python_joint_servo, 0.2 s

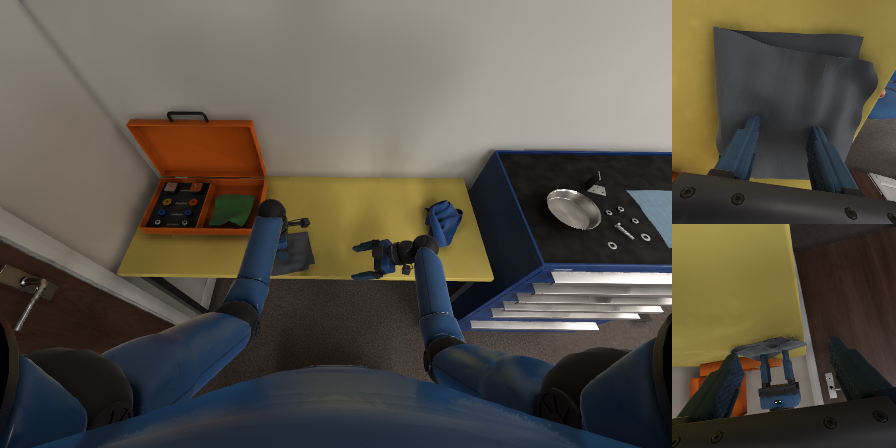R joints 5 8 71 56 -85 -100, 480 -68 60, 6 82 -56, -100 7 0, 90. L joints -5 18 69 0 -87 101, 544 179 30, 0 0 -100, -99 -11 0, 50. Torso joints 774. Base. Head 0 57. Camera 100 0 887, 54 0 -84, 0 -100 0
right.servo_j([0.094, 0.131, 1.246, 0.976, -1.482, -1.744])
right.gripper.move(0.090)
left.servo_j([-0.079, 0.321, 1.200, 0.000, -1.517, 1.764])
left.gripper.move(0.050)
torso.move(0.774)
base.move(0.000, 0.000, 0.000)
head.move(0.000, 1.001)

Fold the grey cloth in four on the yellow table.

left.servo_j([-0.079, 0.327, 1.160, 0.000, -1.484, 1.764])
left.gripper.move(0.051)
